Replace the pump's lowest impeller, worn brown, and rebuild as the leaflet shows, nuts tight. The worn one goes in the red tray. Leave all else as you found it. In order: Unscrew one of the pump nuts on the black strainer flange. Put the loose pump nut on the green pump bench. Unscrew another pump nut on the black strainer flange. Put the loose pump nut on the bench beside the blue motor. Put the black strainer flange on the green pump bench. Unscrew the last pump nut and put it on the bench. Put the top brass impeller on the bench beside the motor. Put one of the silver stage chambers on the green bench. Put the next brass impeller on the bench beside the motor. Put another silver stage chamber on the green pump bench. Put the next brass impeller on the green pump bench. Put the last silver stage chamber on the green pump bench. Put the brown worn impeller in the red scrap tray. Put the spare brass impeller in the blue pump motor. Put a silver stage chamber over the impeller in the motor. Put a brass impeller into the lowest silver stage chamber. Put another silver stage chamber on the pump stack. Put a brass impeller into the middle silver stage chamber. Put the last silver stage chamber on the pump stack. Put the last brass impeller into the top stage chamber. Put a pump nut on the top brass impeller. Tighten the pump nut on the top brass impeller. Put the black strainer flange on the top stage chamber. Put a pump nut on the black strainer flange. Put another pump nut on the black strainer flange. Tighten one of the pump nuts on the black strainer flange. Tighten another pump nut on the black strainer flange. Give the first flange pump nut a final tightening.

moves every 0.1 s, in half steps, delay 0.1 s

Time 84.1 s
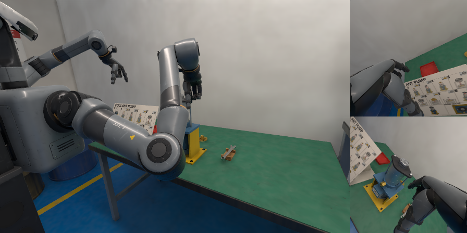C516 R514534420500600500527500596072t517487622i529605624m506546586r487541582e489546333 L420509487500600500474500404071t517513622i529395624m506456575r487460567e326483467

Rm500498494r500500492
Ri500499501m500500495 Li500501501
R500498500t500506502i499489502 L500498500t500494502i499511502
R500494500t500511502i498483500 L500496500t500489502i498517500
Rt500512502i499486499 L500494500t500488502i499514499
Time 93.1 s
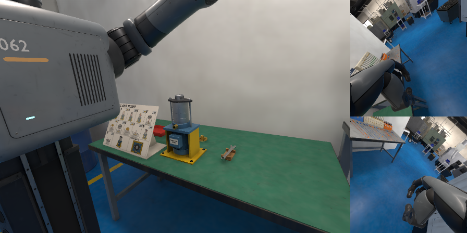C516 R446498197500600500591500458006t517531607i525562609m506544575r487540567e365510235 L528473279500600501409499542006t517469608i525438609m506456575r487460567e522447375

B500500527
B500500535
R506500501 L508502502 B500500542
B500500548
R498498503 B500500553
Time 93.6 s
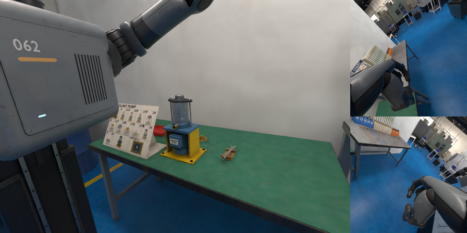C516 R464498201500600500595500469006t517531607i525562609m506544575r487540567e376510230 L536473293499600501405499530006t517469608i525438609m506456575r487460567e519447386

B500500559
R502500501 B500500565
R503500502 L502500501 B500500570
L501500503 B500500574
B500500577
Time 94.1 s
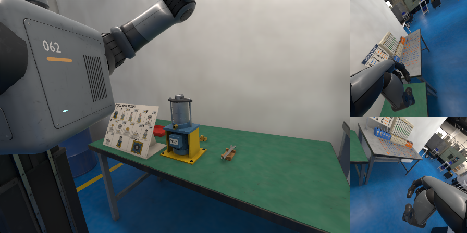C516 R497498217500600500600500493006t517531607i525562609m506544575r487540567e404510224 L545473323499600500400499507006t517469608i525438609m506456575r487460567e507447409

R499498502 B500500580
B500500582
L499500502 B500500584
B500500584
B500500584
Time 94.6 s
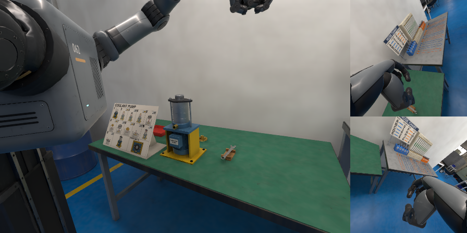C516 R533498248500600500597500523006t517531607i525562609m506544575r487540567e441510226 L545473363499600500403499476006t517469608i525438609m506456575r487460567e484447433

B500500582
B500500581
B500500578
B500500575
B500500571
